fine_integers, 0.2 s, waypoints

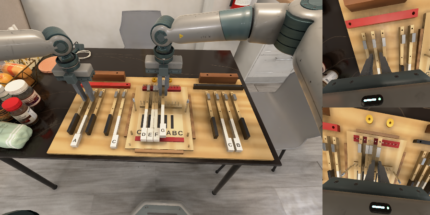R 600 12 88, 0 0 -100, 1 -100 0, 11. L 578 341 62, 0 0 -100, 1 -100 0, 23. Base. Head 2 51. Camera 132 5 567, 62 2 -78, 4 -100 0
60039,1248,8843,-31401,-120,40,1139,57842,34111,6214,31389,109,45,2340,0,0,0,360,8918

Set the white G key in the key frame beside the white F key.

59941,1217,8248,-31420,11,30,39,57836,34083,4690,31416,-13,-14,2340,68,39,4,297,8909
